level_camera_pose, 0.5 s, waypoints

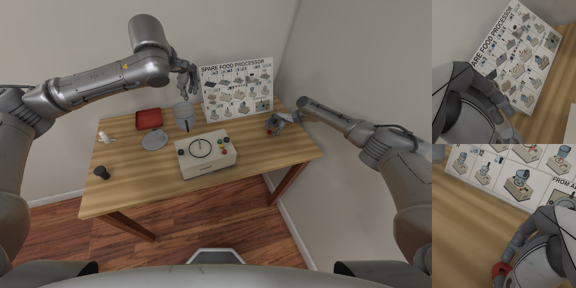R 291 664 606, -35 92 -19, -51 -2 86, 9, tips 17 33 122, 19 68 124, 7 48 73, -11 44 65. L -96 355 510, 0 100 0, -39 0 -92, 26, tips 15 -29 134, 26 -72 136, 7 -72 135, -10 -44 71. Base. Head 0 52. Camera 687, 0 79 62, 100 0 0
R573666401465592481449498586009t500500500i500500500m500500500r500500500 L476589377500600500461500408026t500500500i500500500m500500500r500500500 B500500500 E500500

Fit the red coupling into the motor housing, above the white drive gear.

R539643385462590480450498586000t500504499i500495498m500500499r500501499
